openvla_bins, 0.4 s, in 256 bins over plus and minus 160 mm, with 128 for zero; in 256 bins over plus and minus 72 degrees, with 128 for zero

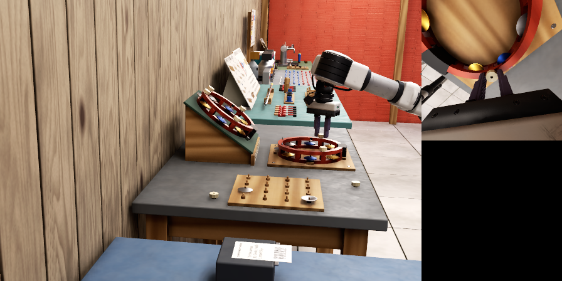R 406 -25 1925, -2 97 24, -78 -16 60, 26. Base. Camera 490, 1 -97 -23

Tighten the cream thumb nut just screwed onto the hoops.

128 128 128 128 140 131 0 128 128 128
